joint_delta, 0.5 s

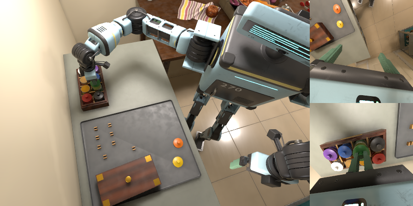R joints 121 110 -103 90 -95 91 -145, 237 -706 122, 0 0 -100, 81 58 0, 14. L joints 123 10 -76 76 -78 109 -110, 480 20 356, 0 -1 -100, 0 100 -1, 110. Torso joints 476. Base. Camera 657 -293 946, -45 -8 -89, -32 94 8

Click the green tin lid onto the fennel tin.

R487502474499503461500486
